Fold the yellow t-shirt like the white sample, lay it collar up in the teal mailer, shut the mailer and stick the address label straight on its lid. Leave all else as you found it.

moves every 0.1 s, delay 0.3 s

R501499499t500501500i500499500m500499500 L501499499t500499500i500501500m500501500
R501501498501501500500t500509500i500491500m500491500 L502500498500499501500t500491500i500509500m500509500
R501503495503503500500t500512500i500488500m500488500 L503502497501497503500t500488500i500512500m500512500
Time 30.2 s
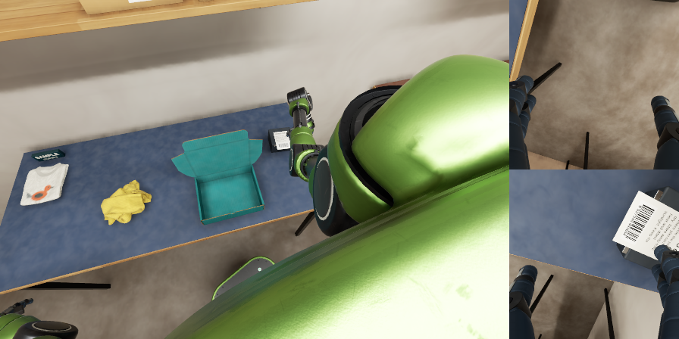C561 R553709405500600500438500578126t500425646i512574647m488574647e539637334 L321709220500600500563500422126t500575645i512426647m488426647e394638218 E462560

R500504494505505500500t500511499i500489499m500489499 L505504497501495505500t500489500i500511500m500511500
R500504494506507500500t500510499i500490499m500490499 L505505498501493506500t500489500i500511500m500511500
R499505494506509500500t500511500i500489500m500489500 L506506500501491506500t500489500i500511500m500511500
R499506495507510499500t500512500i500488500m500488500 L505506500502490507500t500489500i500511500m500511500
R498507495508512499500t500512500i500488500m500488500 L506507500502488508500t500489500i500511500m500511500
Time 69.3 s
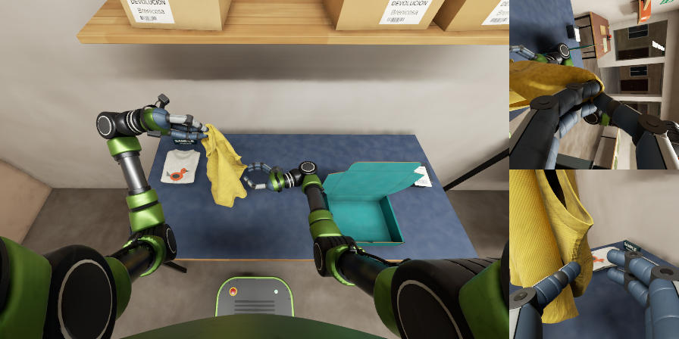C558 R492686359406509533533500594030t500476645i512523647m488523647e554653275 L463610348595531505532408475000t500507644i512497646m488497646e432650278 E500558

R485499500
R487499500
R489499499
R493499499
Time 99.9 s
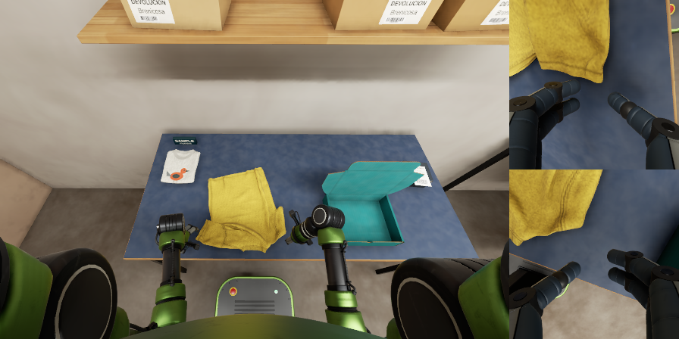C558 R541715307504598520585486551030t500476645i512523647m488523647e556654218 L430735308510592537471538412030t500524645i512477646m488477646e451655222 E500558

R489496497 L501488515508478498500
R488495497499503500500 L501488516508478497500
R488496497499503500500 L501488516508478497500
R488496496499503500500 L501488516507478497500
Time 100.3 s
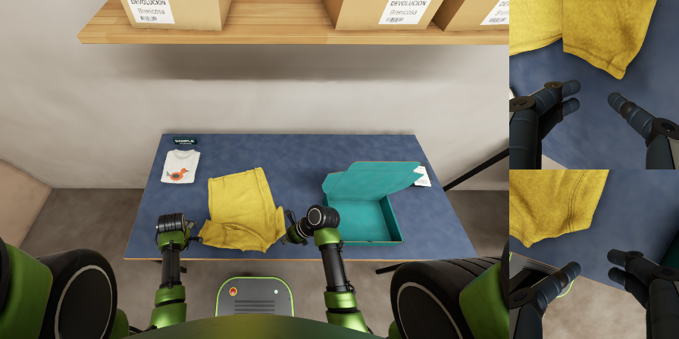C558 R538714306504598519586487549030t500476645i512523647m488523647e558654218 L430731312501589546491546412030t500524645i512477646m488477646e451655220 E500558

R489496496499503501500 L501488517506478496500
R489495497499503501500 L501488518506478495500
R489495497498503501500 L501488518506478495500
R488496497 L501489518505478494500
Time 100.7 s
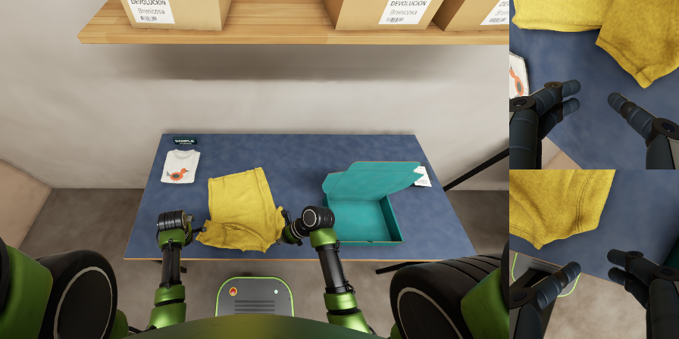C558 R533712305505598518588487546030t500476645i512523647m488523647e560654218 L430727318490585552516553417030t500524645i512477646m488477646e450655220 E500558

R488496497499503501500 L501489518504478494500
R488496497499503501500 L501489519504479493500
R489496497498503501500 L501489519504479493500
R489496497498503501500 L501489519503479493500
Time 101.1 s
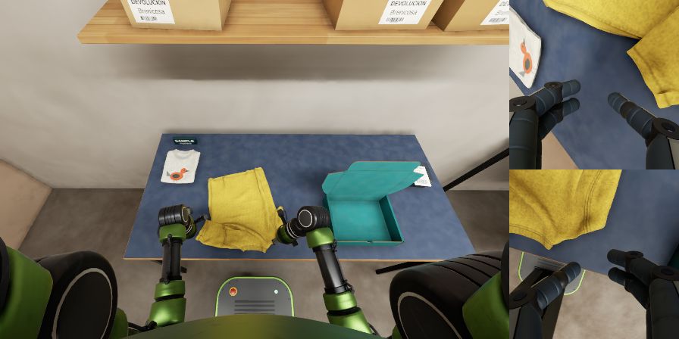C558 R529711304505599516589488544030t500476645i512523647m488523647e561654218 L430723325481582554541557429030t500524645i512477646m488477646e449656223 E500558

R489496497498503501500 L502489520503478492500
R488495497499504501500 L504489520502478491500
R488495497498504501500 L507488522501479491500
R488496496498504501500 L511488523501480490500
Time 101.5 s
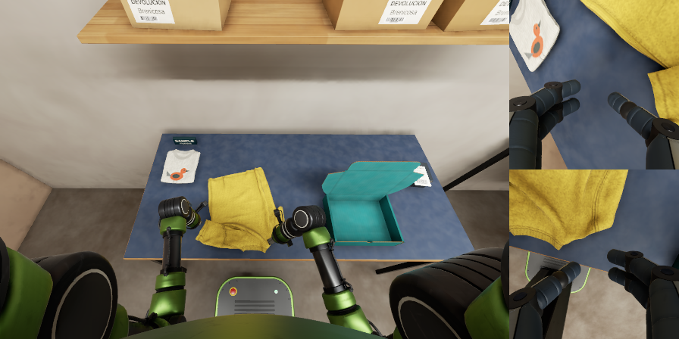C558 R525710303505599514591490540030t500476645i512523647m488523647e563654219 L430719332474582551563555445030t500524645i512477646m488477646e448657227 E500558

R488496496498504501500 L515488524500480489500
R488496496498504501500 L519488525499480488500
R487495496498504501500 L523488526498481487500
R487495496497505502500 L527487527497481487500
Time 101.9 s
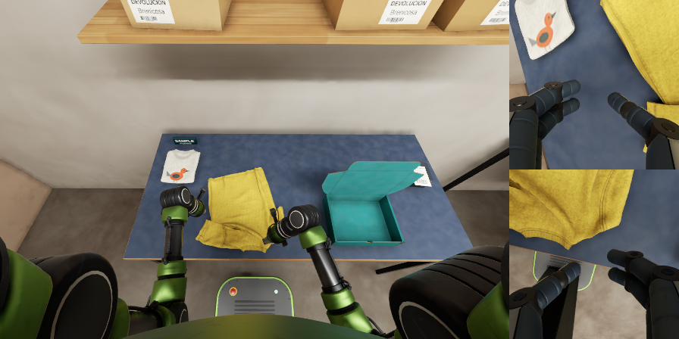C558 R521708302504599511593492536030t500476645i512523647m488523647e564654221 L433715340470584545581547465030t500524645i512477646m488477646e446658234 E500558

R487495496497505502500 L530488528496482486500
R487495496497505502500 L533488529495483486500
R487495496498505502500 L534488529493483486500
R488495496498505502500 L535488528492484486500
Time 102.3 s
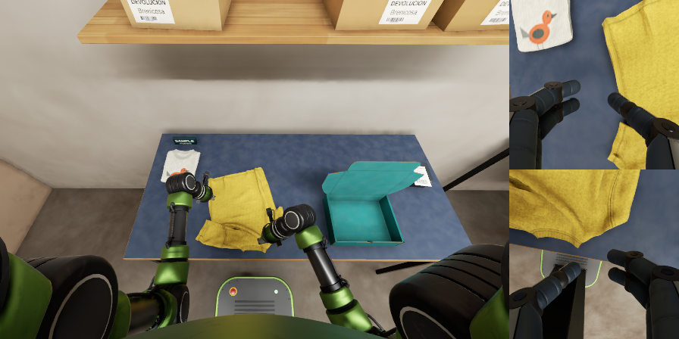C558 R516707300504600508595494531030t500476645i512523647m488523647e565655222 L441711349474589536593533485030t500524645i512477646m488477646e445658244 E500558

R489495497498505502500 L535489527491485487500
R489496497497504501500 L534490525490486488500
R490496497497503501500 L531491523490488489500
R492497497498503501500 L527492520490489490500
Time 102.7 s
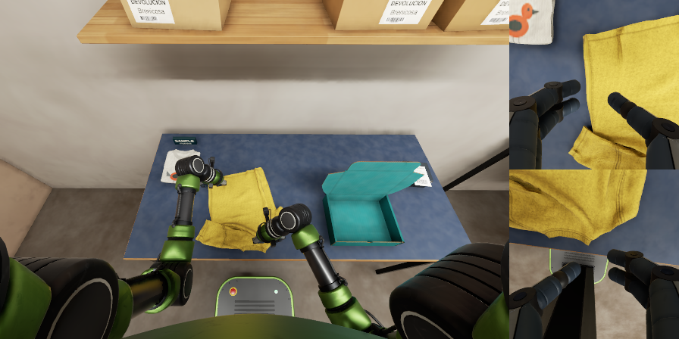C558 R511705299502600504597497524030t500476645i512523647m488523647e566655224 L455707361485596522599514505030t500524645i512477646m488477646e445656261 E500558

R493497497499503501500 L522493517491491492500
R494498498499503501500 L519494514491493494500
R496498498499502501500 L515495510493494495500
R497499498499501501500 L511497507494496496500
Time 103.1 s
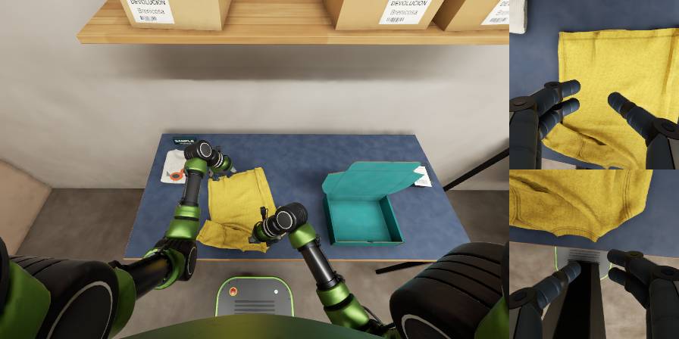C558 R509704298501600501598499521030t500476645i512523647m488523647e566655225 L464705368494599510598505517030t500524645i512477646m488477646e446654271 E500558

L506498504
hold
hold
hold
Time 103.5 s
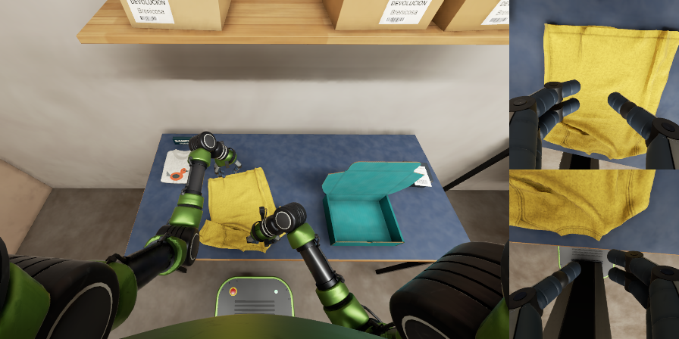C558 R507703297500600500598500519030t500476645i512523647m488523647e566655225 L469704371499600501597501523030t500524645i512477646m488477646e447650280 E500558

R500499499 B500502500
B503511500
B508525500
B512539500
B515549500
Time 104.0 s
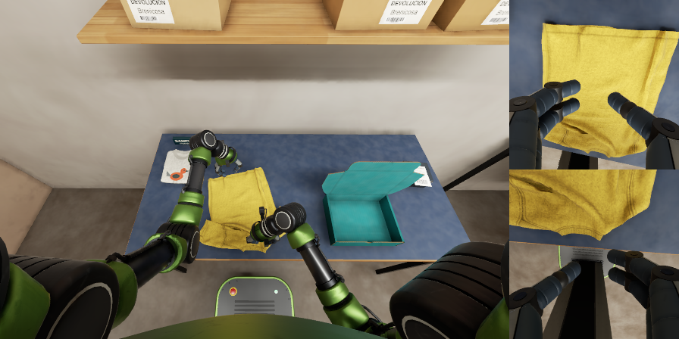C558 R507703297500600500598500519030t500476645i512523647m488523647e566655226 L469703372500600500597500523030t500524645i512477646m488477646e447650281 E500558

B516552500
B515547500
B511536500
B506522500
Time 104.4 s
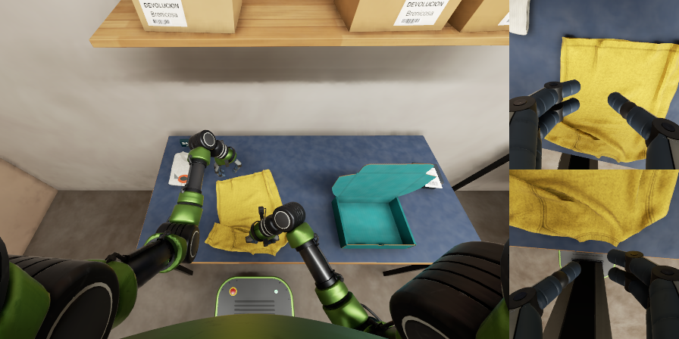C558 R505703298499600500598501519030t500476645i512523647m488523647e564656227 L468703372499600500597501523030t500524645i512477646m488477646e445650282 E500558

hold
hold
hold
hold
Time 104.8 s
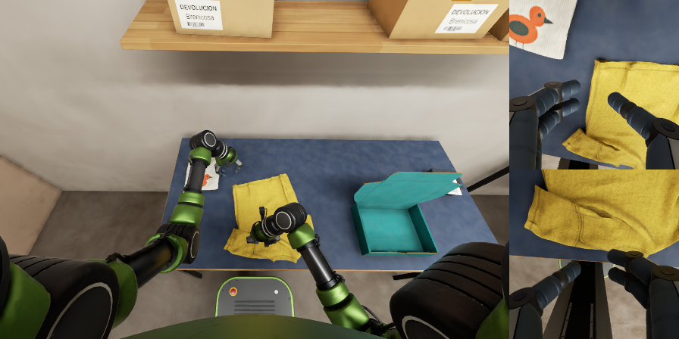C559 R509703297500600500598500519030t500476645i512523647m488523647e570655224 L472704371501600500597499523030t500524645i512477646m488477646e452650280 E500558

hold
hold
hold
hold
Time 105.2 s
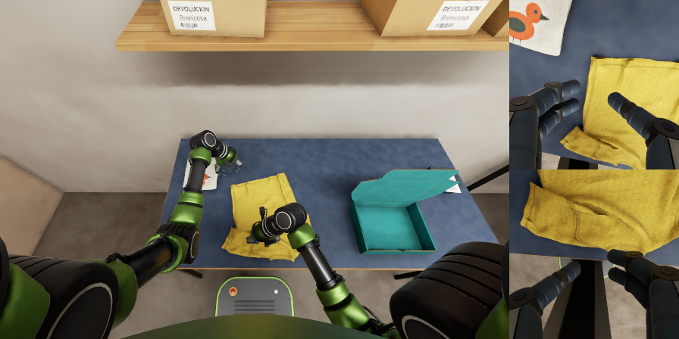C558 R506703298499600500598501519030t500476645i512523647m488523647e564655226 L468703372499600500597501523030t500524645i512477646m488477646e445650282 E500558

hold
hold
hold
hold
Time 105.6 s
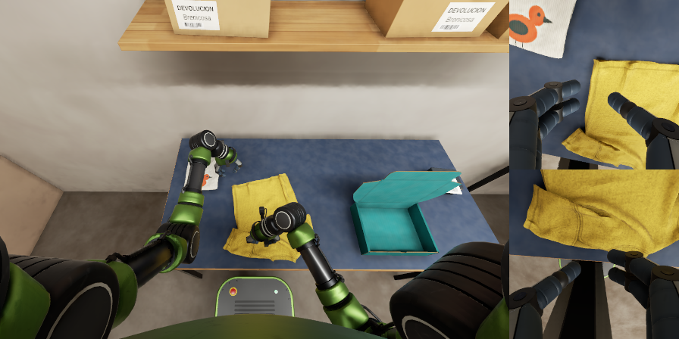C558 R507703297500600500598500519030t500476645i512523647m488523647e567655225 L470704372500600500597500523030t500524645i512477646m488477646e448650281 E500558

R499501500 L499501499
R499506499e500506501 L499506499e500506501
R500513499e500515500 L500513499e500514501
R500522498e500522500 L500522499e500522501
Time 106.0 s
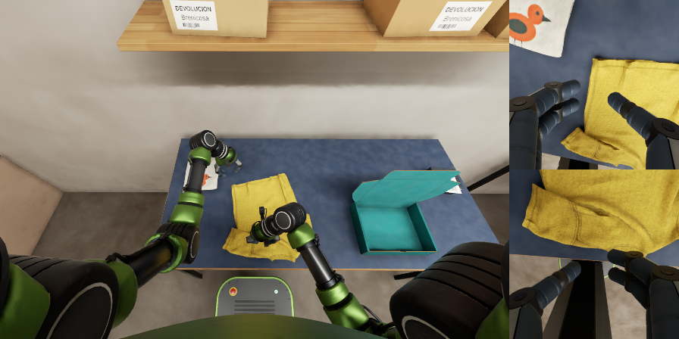C558 R507703298500600500598500519030t500476645i512523647m488523647e566655226 L469703372500600500597500523030t500524645i512477646m488477646e447650281 E500558

R501529499e500525500 L501528499e500525501
R500530499e500526500 L500530499e500525501
R500529499e500526500 L500528499e500525501
R500526499e500526500 L500526499e500525501
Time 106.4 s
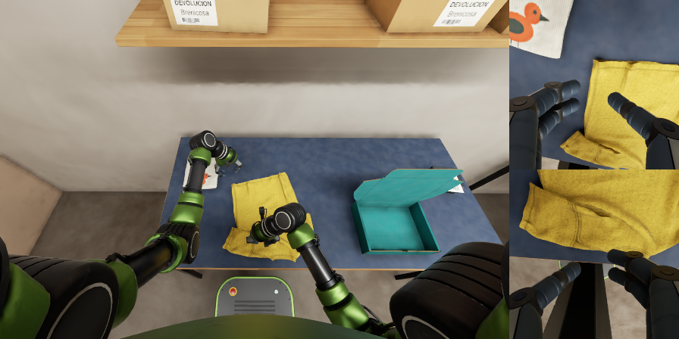C558 R507704298500600500598500519030t500476645i512523647m488523647e566655226 L469704372500600500597500523030t500524645i512477646m488477646e447650281 E500558

R500525499e500526501 L500524499e500525501
R500524499e499526501 L500524499e500525501
R500524499e499526501 L500523499e500525501
R500520499e499526501 L500520499e500525501
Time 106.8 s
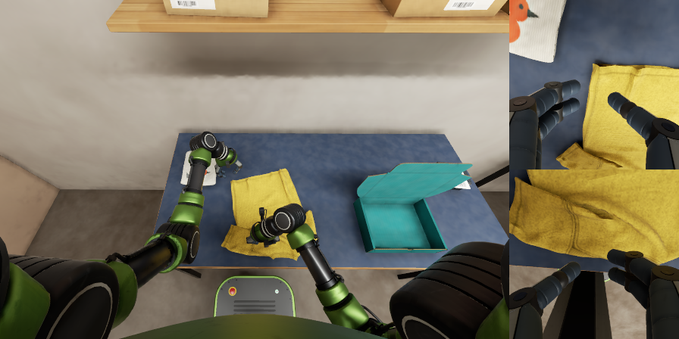C558 R507705297500600500598500519030t500476645i512523647m488523647e566655225 L469705372500600500597500523030t500524645i512477646m488477646e447650281 E500558

R500513499e499520501 L500513499e500520501
hold
hold
hold
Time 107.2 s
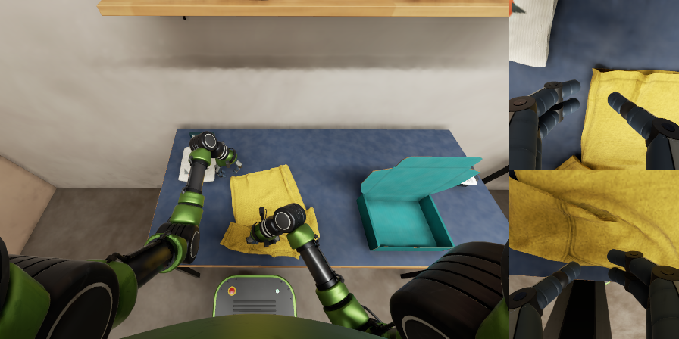C558 R507705297500600500598500519030t500476645i512523647m488523647e566655225 L469705372500600500597500523030t500524645i512477646m488477646e447650281 E500558

hold
R500501499 Lt500501500i500499500m500499500
R498505498 L501505498500501500500t500502500i500498500m500498500
R497510497500501500500 L502512497500502500500
R496515495500502500500 L504518496500503500500i500499500m500499500
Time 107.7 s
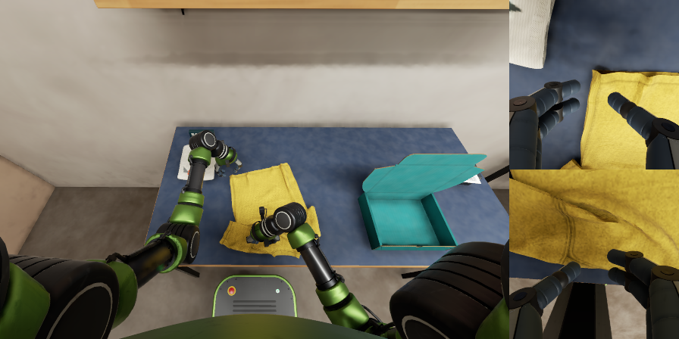C558 R507703297500600500598500519030t500476645i512523647m488523647e566655226 L469703372500600500597500523030t500524645i512477646m488477646e447650281 E500558

R496519494500503500500 L504521496500503500500
R497522495 L504522496
R498523496 L503522497500502500500
R499522498 L502520498
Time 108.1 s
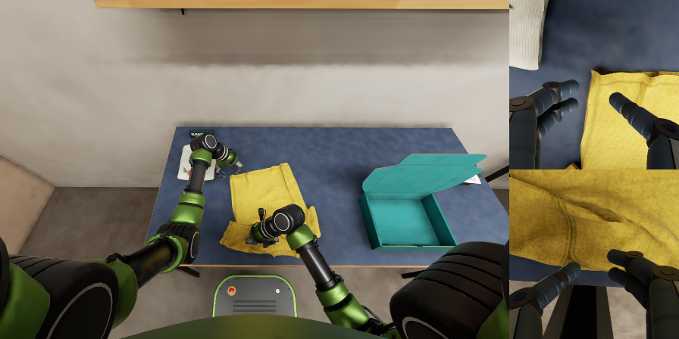C558 R506706297500600500598500518030t500476645i512523647m488523647e567655225 L470707371500600500598500521034t500526645i512475646m488475647e448650281 E500558

R500519498500501500500 L501516499
R500512499
hold
L499501499
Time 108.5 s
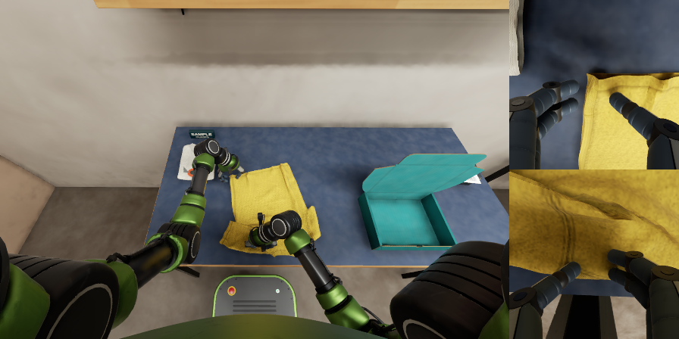C558 R505715296500600500599500516030t500476645i512523647m488523647e568655225 L471716371500600500598500519034t500526645i512475646m488475647e448650282 E500558

hold
hold
Lt500496500i500505500m500505500
hold
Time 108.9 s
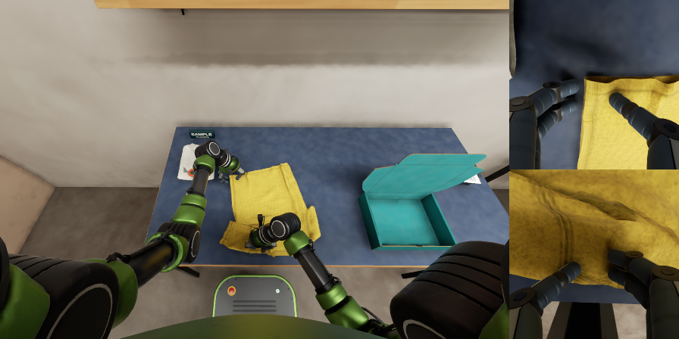C558 R505717296500600500599500515029t500476645i512523647m488523646e568655225 L471717371500600500598500519033t500526645i512475646m488475647e448649282 E500558

Lt500496500i500505500m500505500
Rt500499500 Lt500496500i500505500m500505500
Lt500496500i500505500m500505500
Li500505500m500505500
Rm500501501 Lt500496501i500505500m500505500
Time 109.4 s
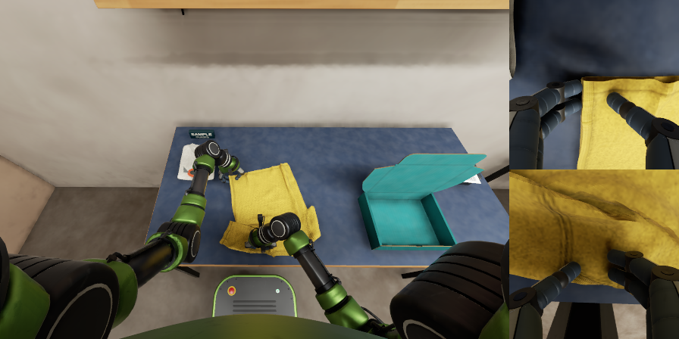C558 R505717296500600500599500515029t500476645i512523647m488523646e568655225 L471717371500600500598500519026t500522645i512479646m488479647e448649282 E500558

Li500505500m500505500
Lt500496500i500505500m500505500
Lt500495500i500505500m500505500
Lt500495500i500505500m500505500
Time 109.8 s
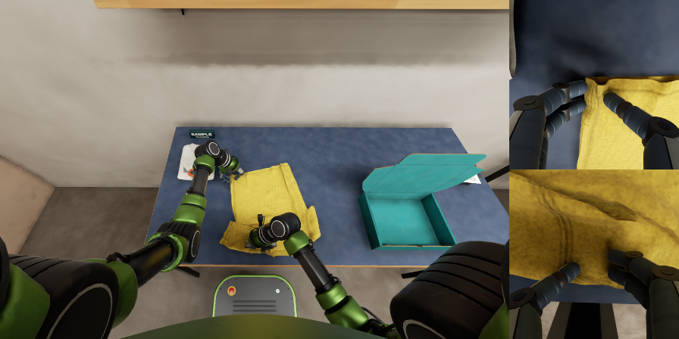C558 R505717296500600500599500515030t500475645i512523647m488523646e568655225 L471717371500600500598500519015t500518645i512486647m488486647e448649282 E500558

Lt500495500i500505500m500505500
Lt500495500i500505500m500506500
Lt500495500i500505500m500506500
Lt500495500i500506500m500506500
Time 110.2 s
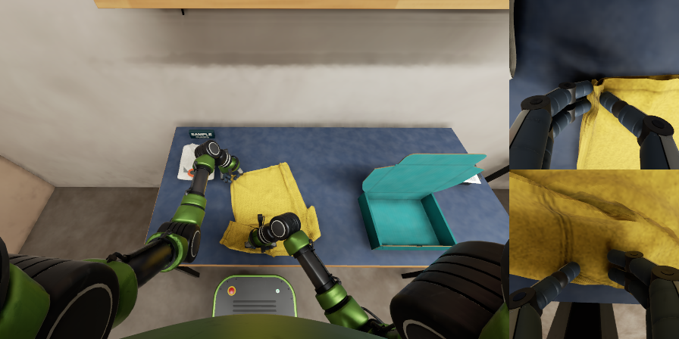C558 R505717296500600500599500515030t500475645i512523647m488523647e568655225 L471717371500600500598500519006t500514645i512491647m488491647e448649282 E500558

Lt500499500i500502499m500502499
Lt500492496i500508496m500508496
Lt500485493i500512494m500513494
Lt500482491i500515493m500515493
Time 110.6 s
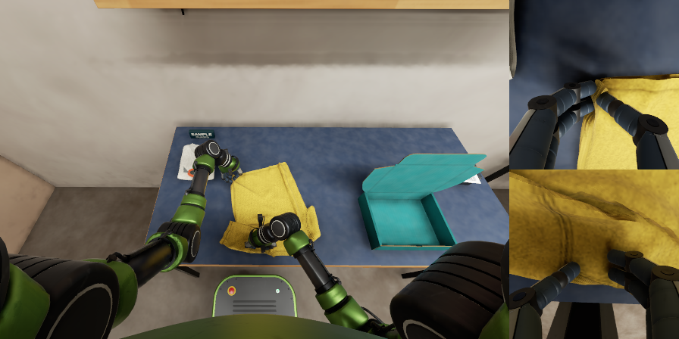C558 R505717296500600500599500515030t500475645i512523647m488523647e568655225 L471717371500600500598500519000t500510646i512495648m488495648e448649282 E500558

Lt500483492
hold
hold
Rm500501500
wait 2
L500498500
L501496501500501500500
R500502499m500501501 L502493505
Rt500501500 L503492508500502500500
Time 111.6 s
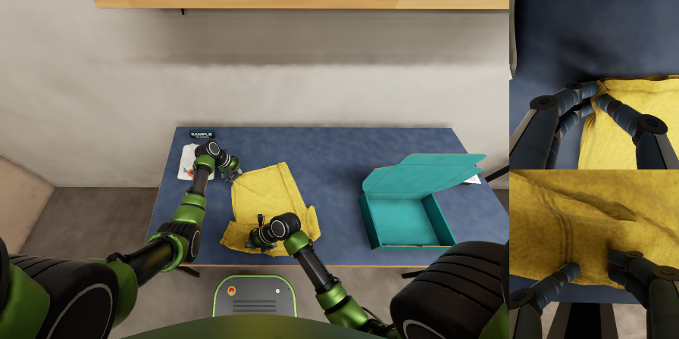C558 R505717296500600500599500515030t500475645i512523647m488523646e568655225 L471717371500600500598500519000t500509645i512496647m488497647e448649282 E500558

L505493511500503500500
L507496512500505500500
L508498513500505500500
L508499513500504500500
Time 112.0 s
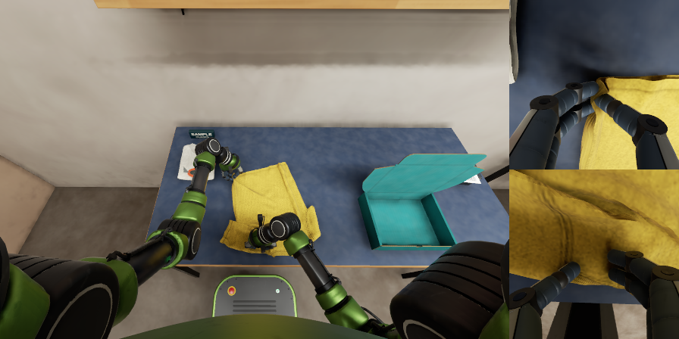C558 R505717296500600500599500515030t500476645i512523647m488523646e568655225 L472715373500600500599500517000t500509645i512496647m488497647e448649284 E500558

L508499513500503500500
L509499513501503500500
L509499513501503500500
L509499512500503500500
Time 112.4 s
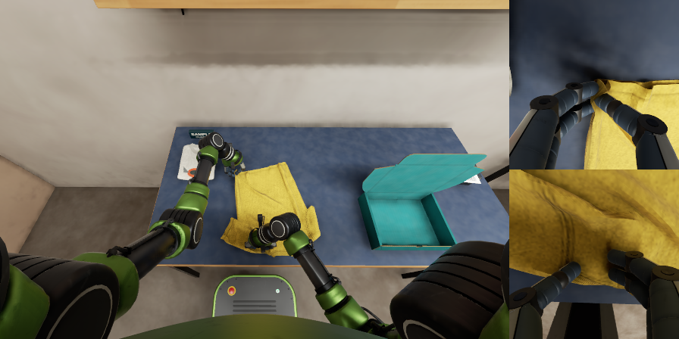C558 R505717296500600500599500515030t500476645i512523647m488523646e568655225 L475715378500600499599500512000t500509645i512496647m488497647e449645290 E500558

L507499510500503500500
L506499508
Rm500502501 L503499505
Rm500502502
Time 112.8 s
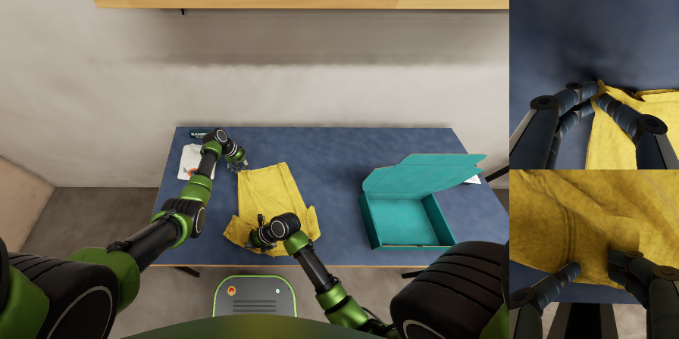C558 R505717296500600500599500515029t500476645i512523647m488523646e568655225 L478714382500600500600500508000t500509645i512496647m488497647e451641296 E500558

hold
hold
hold
hold
L499500500
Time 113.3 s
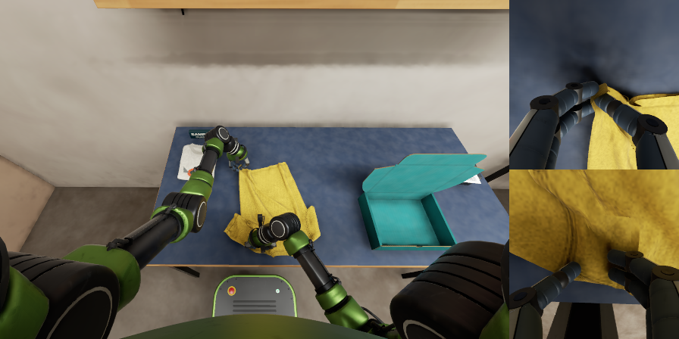C558 R505717296500600500599500515029t500476645i512523647m488523647e568655225 L479714384500600500600500507000t500509645i512497647m488497647e452639299 E500558

hold
Rm500502501 L499499500
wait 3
L497499498500499500500
L493499496500498500500
L488500494500497500500
L485500493500496500500
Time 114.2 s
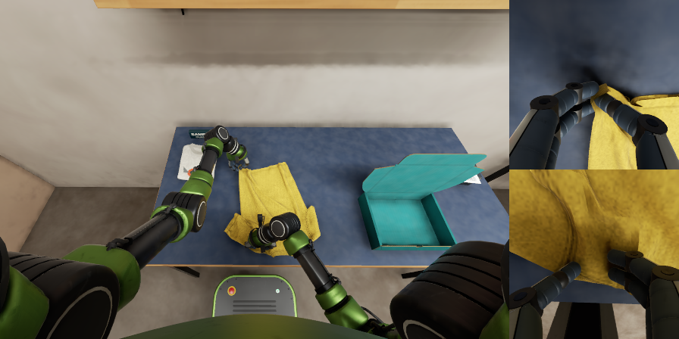C558 R505717296500600500599500515029t500476645i512523647m488523647e568655225 L478714384500600500600500507000t500509645i512497647m488497647e452639300 E500558

L484500492500495500500
L484499492500495500500
Rm500502500 L485500491500495500500
L485500490500495500500
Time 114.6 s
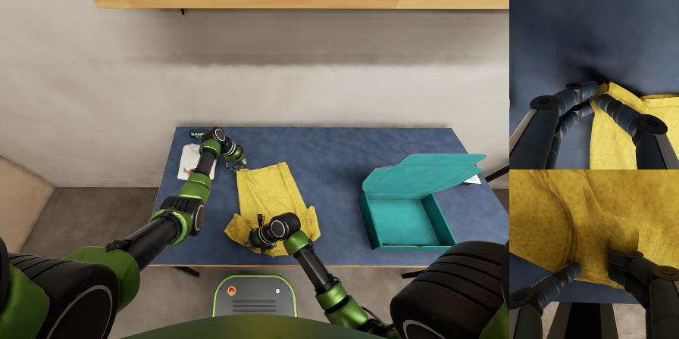C558 R505717296500600500599500515029t500476645i512523647m488523647e568655225 L474714383500600500599500511000t500509645i512497647m488497647e449642296 E500558

L486501488500494500500
Rm500502501 L487502489500494500500
L489503489500495500500
L492502491500496500500
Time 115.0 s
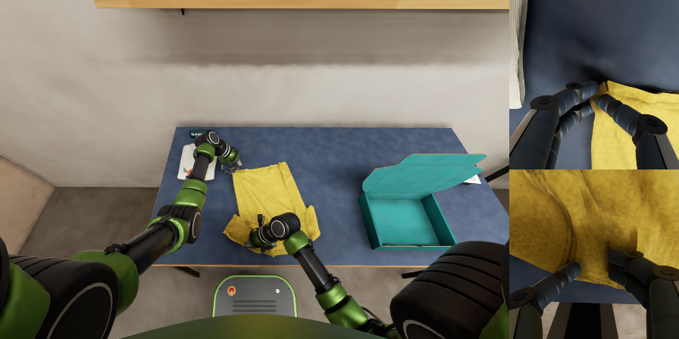C558 R505717296500600500599500515030t500476645i512523647m488523646e568655225 L470715380500600500599500516000t500509645i512497647m488497647e448644292 E500558

L495501494
hold
hold
hold
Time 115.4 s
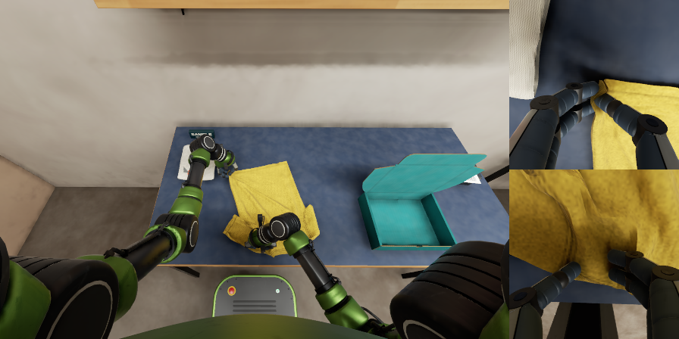C558 R505717296500600500599500515030t500476645i512523647m488523646e568655225 L466716376500600500597500523000t500509645i512497647m488497647e446647287 E500558

R499491499i500499500
R496480500500499500500
R489471504501497500500m500501501
R480468509501494500500i500501500m500499500
R471473515500492500500i500501500
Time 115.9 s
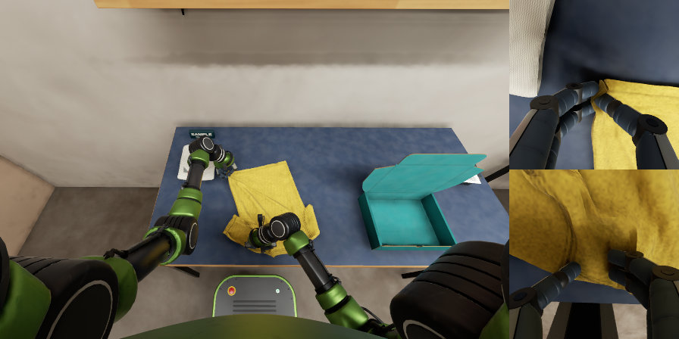C558 R505716295500600500599500515030t500476645i512523647m488524647e568655225 L465716376500600500597500523000t500509645i512497647m488497647e446647286 E500558

R464480520500491500500m500498499
R461486523500492500500
R461489523500493500500
R465491520500494500500
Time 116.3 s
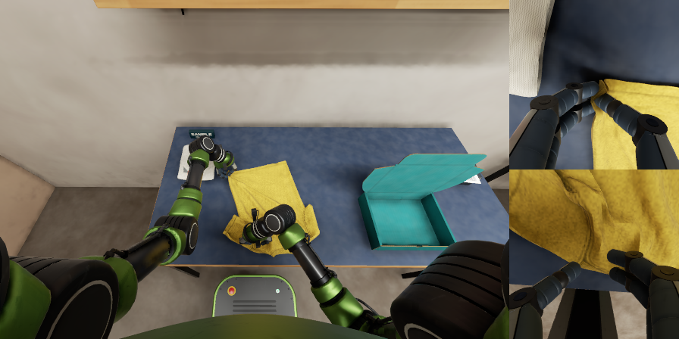C558 R499706298500600501598500521030t500476645i512523647m488524647e565656231 L465716376500600500597500523000t500509645i512497647m488497647e446647286 E500558

R471493516500495501500
R482495510
hold
R499499500500500500500
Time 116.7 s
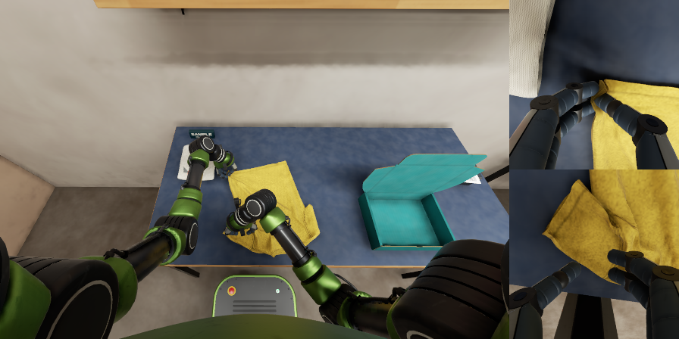C558 R485702306501600500595499530030t500476645i512523647m488523646e556658244 L465716375500600500597500523000t500509645i512497647m488497647e446647286 E500558

hold
hold
R497501500500503500500t500496500i500503500m500503500
R494503502500507500500
